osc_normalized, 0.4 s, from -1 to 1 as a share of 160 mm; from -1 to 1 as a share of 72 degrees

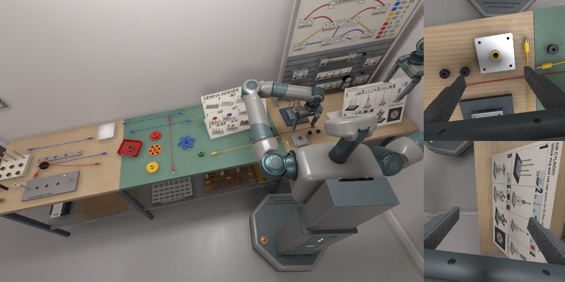R 487 -465 345, 0 0 -100, 100 1 0, 128. L 447 -43 120, 1 0 -100, -17 99 0, 109. Base. Camera -381 449 1192, 58 6 -82, -1 -100 -8

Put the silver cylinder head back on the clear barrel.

[0.000, 0.000, 0.000, 0.000, 0.000, 0.000, -0.99, -0.070, 0.007, -0.178, 0.000, 0.000, 0.000, -0.70, 0.000, 0.000, 0.000]
